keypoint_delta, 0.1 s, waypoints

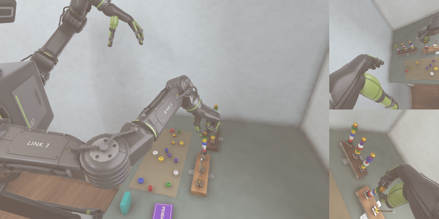R 133 403 570, 0 100 -1, 96 0 28, 14, tips 13 32 124, 25 60 126, 6 62 125, -10 43 56, -22 41 51. L -153 106 759, 0 100 0, -97 0 -24, 96, tips 15 12 123, 21 -106 124, 4 -106 125, -13 -107 122, -28 -104 102. Base. Camera 544, -2 47 88, 100 4 0

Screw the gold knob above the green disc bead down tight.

R500499500498501483500501519t502496500i499505500m500503500r500497508l500498506 L499500499501499500501499500 B500499500
